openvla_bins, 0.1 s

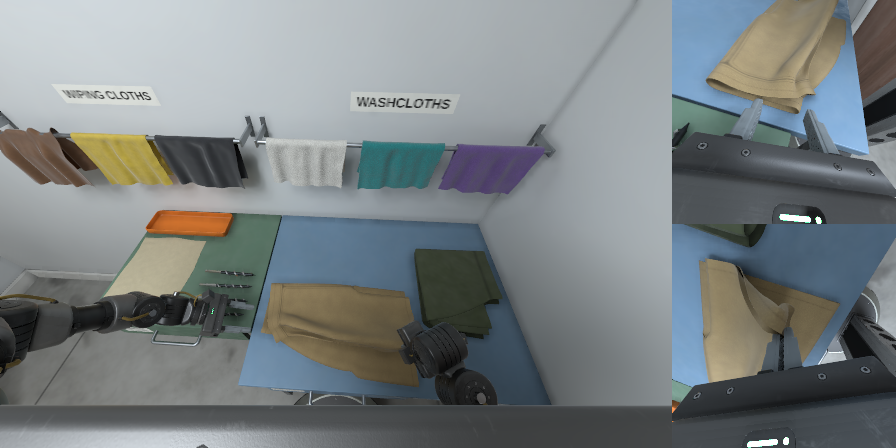R 191 334 650, -4 47 88, 43 81 -41, 3. L -273 293 754, 85 28 44, 6 77 -63, 58. Base. Head 0 50. Camera 1619, 0 -64 -77

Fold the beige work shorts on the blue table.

132 120 125 132 128 126 8 128 128 128 128 128 128 135 128 128 128 128 128
